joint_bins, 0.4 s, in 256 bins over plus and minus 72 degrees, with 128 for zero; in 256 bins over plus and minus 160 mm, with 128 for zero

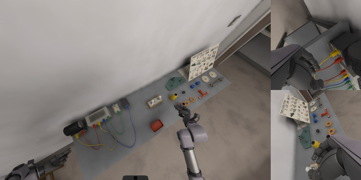R joints -30 15 133 0 -55 120, 392 -307 286, 73 53 -43, 28 -80 -53, 22, tips 15 28 124, 22 66 125, 5 65 125, -11 40 66, -27 38 59. L joints -48 56 59 155 -62 34, 87 517 120, 61 -79 -7, -1 -9 100, 22, tips 15 -29 124, 22 -66 125, 5 -66 125, -11 -40 66, -27 -37 59. Torso joints 628. Base. Head 0 65. Camera 221 0 938, 42 0 -91, 0 -100 0

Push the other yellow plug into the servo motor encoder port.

done
